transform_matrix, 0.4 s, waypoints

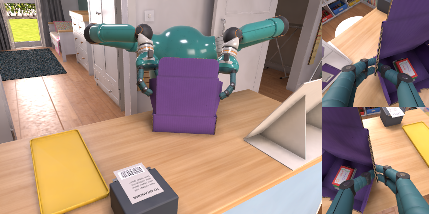R 659 -128 944, 58 19 -79, 33 -95 1, 0, tips 0 -7 144, 12 6 145, -12 9 146. L 659 123 944, 58 -20 -79, -34 -94 -1, 0, tips 0 8 144, 12 -5 145, -12 -7 146. Base. Camera 1484 -65 1269, -91 -3 -42, -5 100 3
right matrix: 0.743 0.326 0.584 0.659 0.266 -0.945 0.190 -0.128 0.614 0.013 -0.789 0.944; gripper: 0.000; thumb: 0.000 -0.007 0.144; index: 0.012 0.006 0.145; middle: -0.012 0.009 0.146
left matrix: 0.739 -0.344 0.579 0.659 -0.280 -0.939 -0.200 0.123 0.612 -0.014 -0.790 0.944; gripper: 0.000; thumb: 0.000 0.008 0.144; index: 0.012 -0.005 0.145; middle: -0.012 -0.007 0.146
base: 0.000 0.000 0.000

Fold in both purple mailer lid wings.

right matrix: 0.736 -0.074 0.672 0.650 -0.060 -0.997 -0.044 -0.098 0.674 -0.008 -0.739 0.942; thumb: 0.000 0.014 0.131; index: 0.012 -0.010 0.137; middle: -0.012 -0.010 0.137
left matrix: 0.737 0.054 0.673 0.650 0.041 -0.999 0.035 0.094 0.674 0.002 -0.738 0.941; thumb: 0.000 -0.012 0.133; index: 0.012 0.011 0.137; middle: -0.012 0.012 0.137
